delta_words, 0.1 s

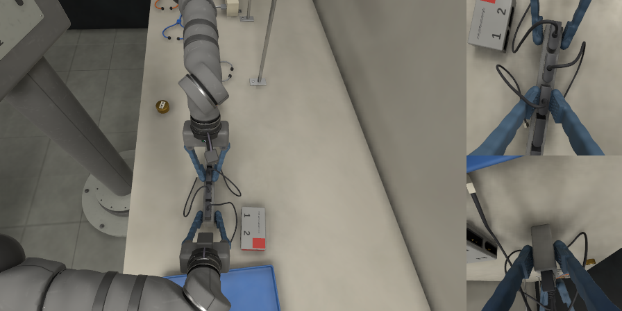R -35 654 155, -1 68 74, -100 0 -1, 29. L -38 612 260, 1 95 -30, -100 1 -1, 13. Camera 1499, 4 89 46, 100 -4 0

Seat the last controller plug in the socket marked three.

R right 0 tipaway 0 close 10 L right 1 down 8 near 1 tipaway 0 close 13
